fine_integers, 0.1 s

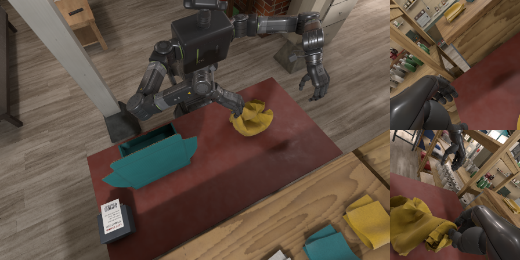R 492 -75 198, 11 15 -98, 60 78 18, 0, tips 24 57 119, 21 72 125, 6 42 122, -12 55 122, -27 57 110. L 578 244 221, 2 0 -100, -100 0 -2, 51, tips 15 -14 124, 21 -80 125, 4 -79 125, -12 -81 122, -27 -83 109. Base. Camera 878 -420 932, -45 18 -88, 44 90 -5
49222,-7468,19784,9891,29136,2725,0,2381,5718,11909,2080,7175,12518,610,4203,12243,-1246,5536,12201,-2722,5746,10954,57809,24449,22083,-22119,22131,-163,5095,1508,-1364,12426,2099,-7978,12528,405,-7940,12534,-1240,-8065,12164,-2739,-8269,10936,0,0,0

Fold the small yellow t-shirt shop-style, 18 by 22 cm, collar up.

49149,-8784,18867,10536,28909,2426,0,1989,7578,10685,2044,5550,12104,507,3677,11927,-1245,5543,12199,-2714,5753,10953,57915,23135,21259,-22232,22217,-55,5094,1519,-1333,12428,2093,-7919,12544,408,-7957,12538,-1243,-8092,12160,-2710,-8299,10928,0,-4,-1
